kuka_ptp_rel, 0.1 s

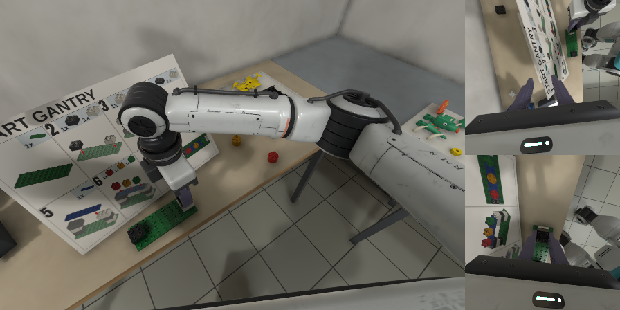R joints 76 -3 -83 88 76 -97 146, 377 91 855, 0 0 -100, -84 -54 0, 30. L joints 134 66 -110 95 -65 101 -29, 433 361 1100, 8 -15 -99, -86 -51 1, 48. Torso joints 329. Base. Head -6 52. Camera 145 -7 1292, 62 -6 -78, -10 -100 0

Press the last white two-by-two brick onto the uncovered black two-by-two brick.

R: GRIP(16.3)
L: PTP_REL {A1 -0.10, A2 -0.01, A3 -0.25, A4 -1.11, A5 -1.14, A6 -0.32, A7 2.82}
